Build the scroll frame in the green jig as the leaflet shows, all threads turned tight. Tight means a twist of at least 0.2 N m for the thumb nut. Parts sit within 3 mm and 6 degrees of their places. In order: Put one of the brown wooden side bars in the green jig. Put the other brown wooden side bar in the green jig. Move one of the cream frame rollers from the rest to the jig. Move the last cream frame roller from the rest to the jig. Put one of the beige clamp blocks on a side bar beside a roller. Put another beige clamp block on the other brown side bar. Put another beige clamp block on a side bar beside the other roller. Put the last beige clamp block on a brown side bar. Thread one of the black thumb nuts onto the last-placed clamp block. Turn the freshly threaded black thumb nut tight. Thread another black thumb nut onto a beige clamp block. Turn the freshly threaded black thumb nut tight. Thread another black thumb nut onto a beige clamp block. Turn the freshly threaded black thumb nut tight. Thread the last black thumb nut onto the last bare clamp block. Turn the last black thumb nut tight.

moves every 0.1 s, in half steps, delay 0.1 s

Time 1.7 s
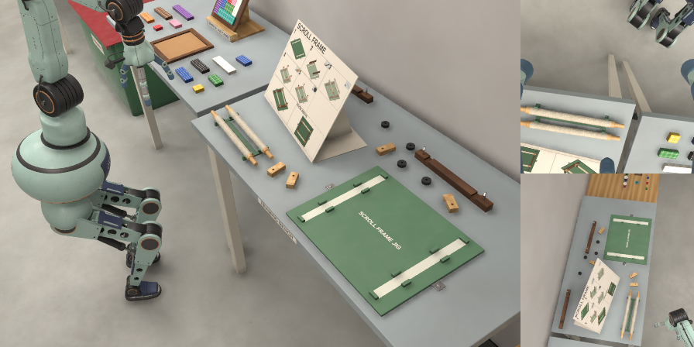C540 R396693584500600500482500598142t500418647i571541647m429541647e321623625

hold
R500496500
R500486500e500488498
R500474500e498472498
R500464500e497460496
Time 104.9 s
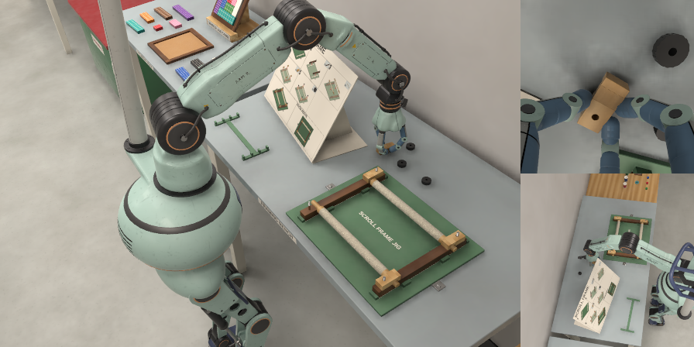C540 R571749565500600500539499408020t500475646i511510643m489510643e509632540

R478452476i501491498m499491499
R457454454502498500500
R439460434502496502500
R423464417502494502500
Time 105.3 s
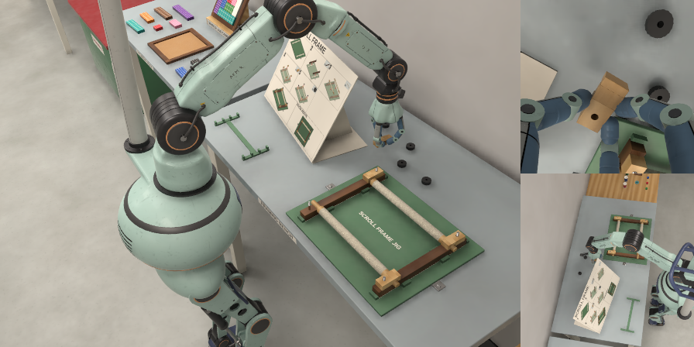C540 R566739559501600500539500408020t500475646i511510643m489510643e503621537

R413470405504492503500i502491498m498491498
R408476400504492503500
R408480402504492503500
R410480403504490503500t500514494i502491499m497491499
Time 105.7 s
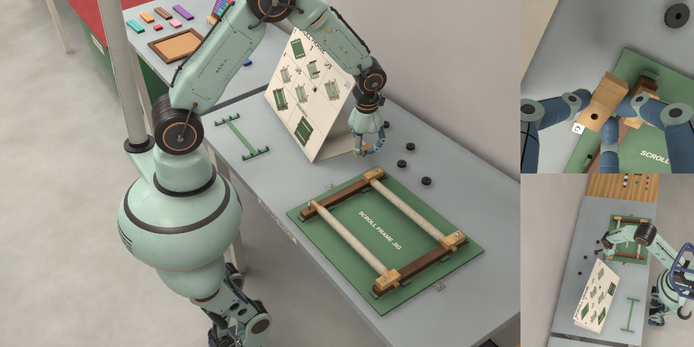C540 R548733540500600503544503410020t500475647i512509643m489509643e492606526

R410480403504490503500
R408484400503492505500
R410490403503494505500
R420502415502494502500
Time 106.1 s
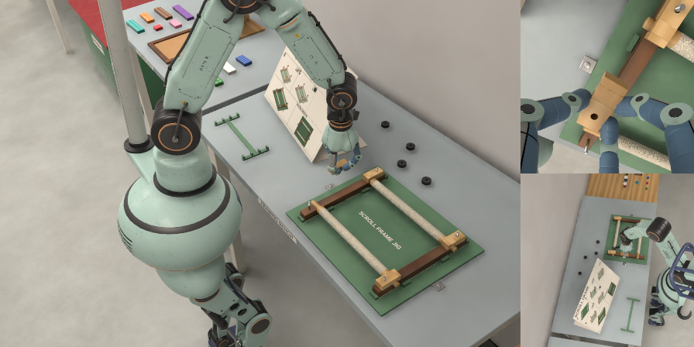C540 R528729519498600506550506414021t500475647i512509643m489509643e480595515

R432514427500494502500
R452528449
R475534471
R490524486
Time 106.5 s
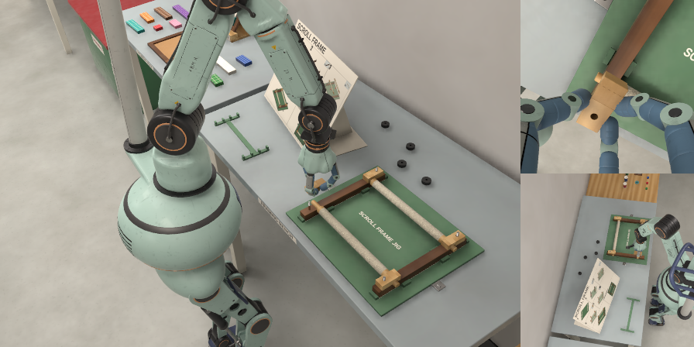C540 R513731503497600508553508415020t500474647i512509643m489509643e475593508

hold
hold
hold
R500504500t500515493i503491499m496491499
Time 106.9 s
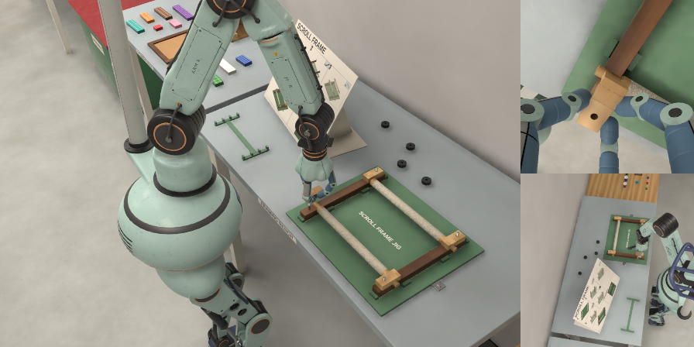C540 R512734502497600507553508415020t500474647i512509643m489509643e478594507

R500508500502500502500
R498510498
R498512498
R500512500
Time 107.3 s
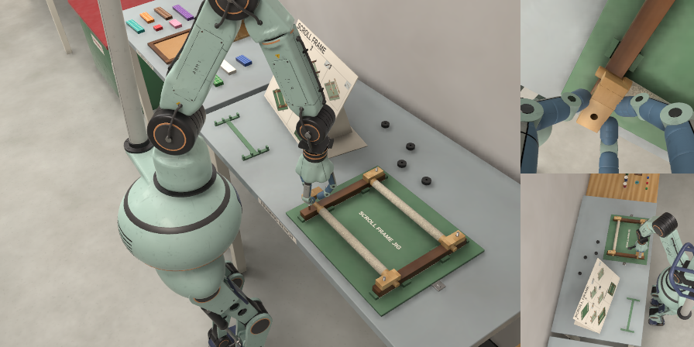C540 R512736501496600508553509415021t500474646i512509643m488509643e479595506

R500512500
R500510500
R500510500
R500512500
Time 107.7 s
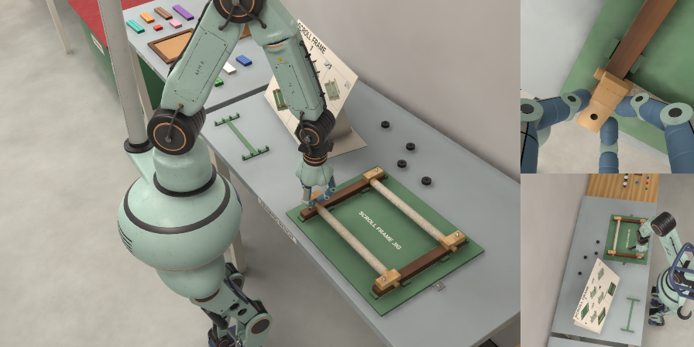C540 R512738501496600508553509415021t500474646i512509643m488509643e482596506

R500512500
R500512500
R500512500
R500512500
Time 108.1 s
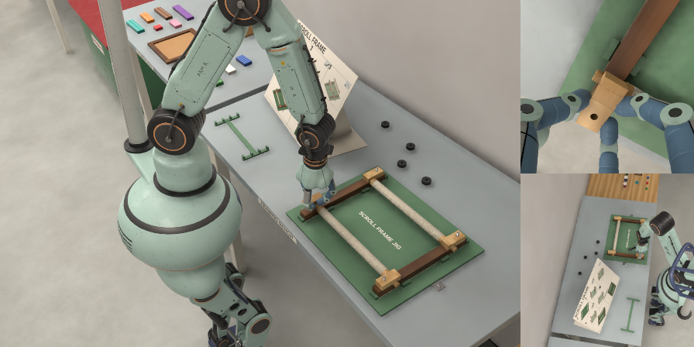C540 R512741501496600508553509415021t500474646i512509643m488509643e484598505

R500510500
R500510500
R500512500
R500512500
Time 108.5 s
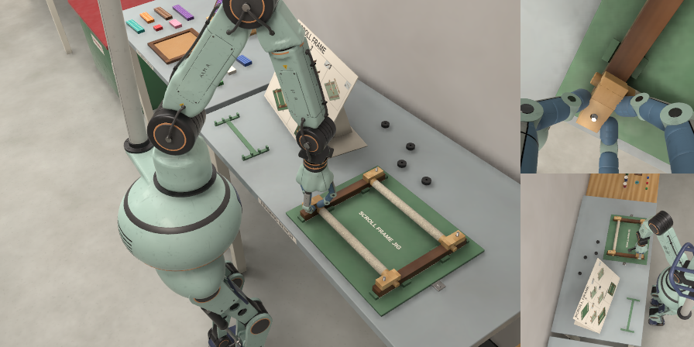C540 R512743501496600508553509415021t500474646i512509643m488509643e486600505

R500508500
Ri505492501
R500500500
hold
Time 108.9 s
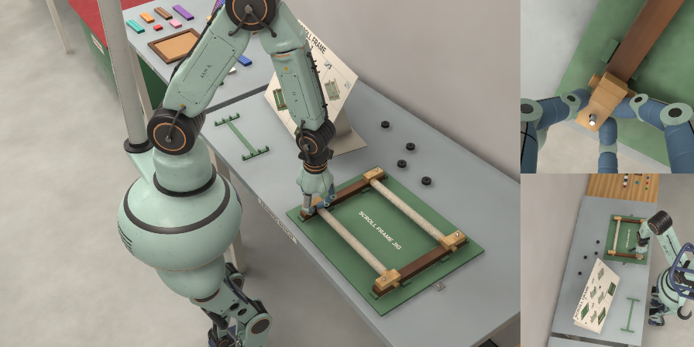C540 R512744501496600508553509415020t500474646i510508641m487508643e487600505

hold
hold
hold
hold
R500500500
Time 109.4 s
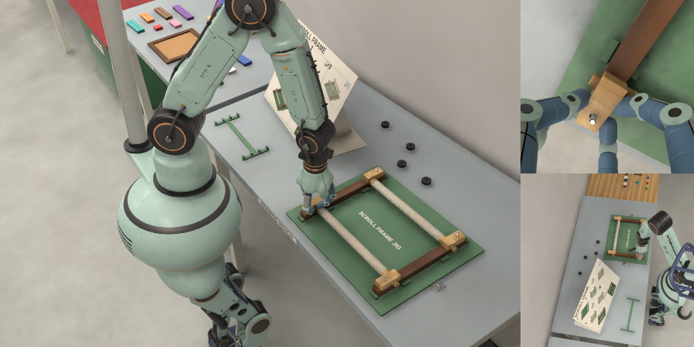C540 R512744501496600508553509415021t500474646i511508642m487508643e487600505

hold
hold
hold
R500500500
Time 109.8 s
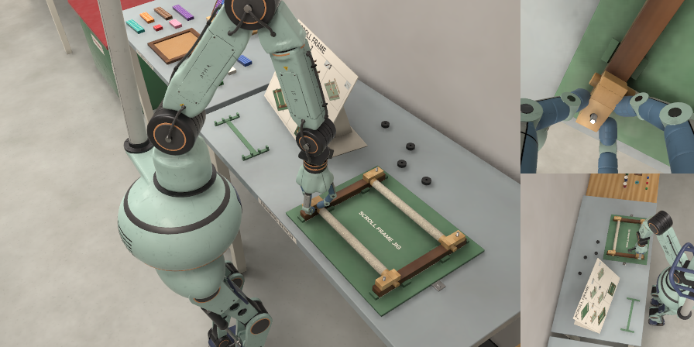C540 R512744501496600508553509415021t500474646i512509643m487509643e487600505

hold
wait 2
Rt500512496i502494500m500496500
Rt500504499i501498500m500498500
Rt500499500i501501500m499500500
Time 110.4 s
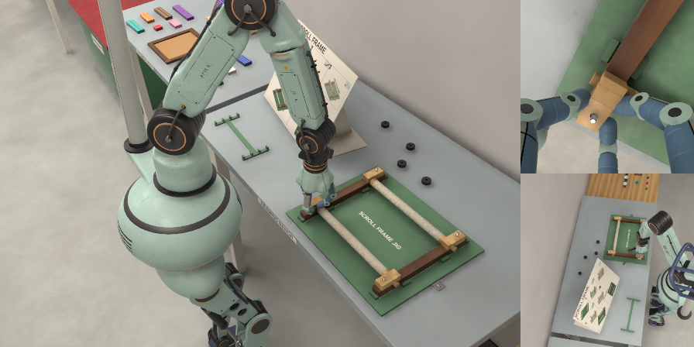C540 R512744501496600508553509415021t500474646i512509643m487509643e487600505

Rt500498500i502501500m497501500
hold
hold
Rt500498499i504502501m497501500
